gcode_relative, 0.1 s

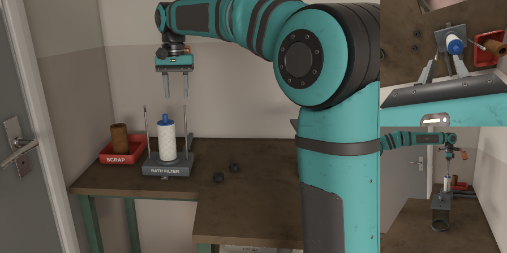R 708 -66 265, 0 0 -100, 62 79 0, 46. Camera -50 324 469, 81 -47 -35, -51 -86 -4

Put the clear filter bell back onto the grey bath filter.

G91 G1 X-15.2 Y-17.1 Z0.1
